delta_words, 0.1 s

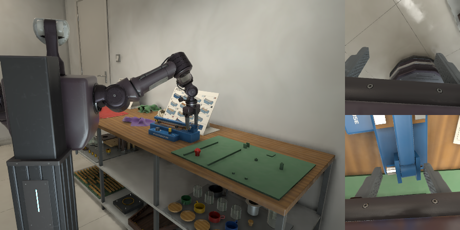R 123 375 1310, 7 99 7, 67 -10 73, 69. L -664 589 1373, 0 100 0, 100 0 6, 110. Base. Camera 1237, 0 23 97, 100 -2 0

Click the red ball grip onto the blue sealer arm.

R left 1 up 10 near 1 L right 0 tipaway 0 B500500500
